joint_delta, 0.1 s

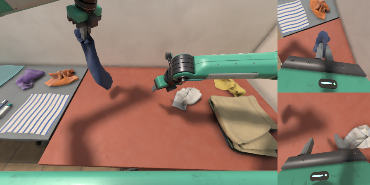R joints 101 43 -101 127 -112 71 -112, 532 -112 963, 43 17 -89, 36 -93 0, 68. L joints 118 33 -96 94 88 -110 113, 627 225 1178, 25 39 -88, 85 -53 1, 7. Torso joints 582. Base. Head 0 48. Camera 133 0 1371, 67 0 -75, 0 -100 0

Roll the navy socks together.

R500504500509502493486500 L528498478506526496523498 B500500500 E500500
